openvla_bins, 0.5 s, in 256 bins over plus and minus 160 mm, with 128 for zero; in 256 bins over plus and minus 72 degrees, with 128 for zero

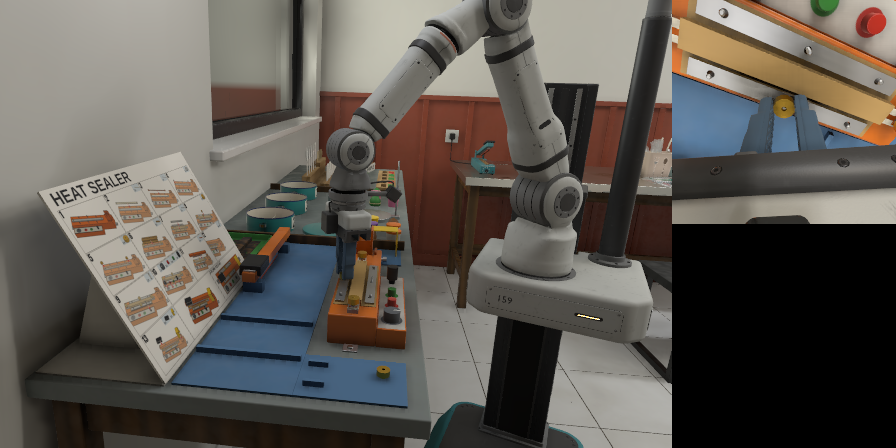R 17 86 893, -4 96 27, 36 26 -90, 19. Base. Camera 1201, 3 -96 -27

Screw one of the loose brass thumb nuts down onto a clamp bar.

128 128 128 124 231 157 0 128 128 128
